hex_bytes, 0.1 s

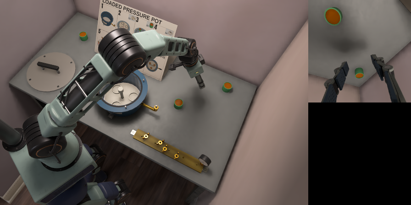R 207 942 634, 34 93 13, -34 0 94, 64. Camera 1072, 0 88 48, 100 0 0

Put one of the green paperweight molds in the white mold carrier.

7007B18A67FE7EA7DC89A
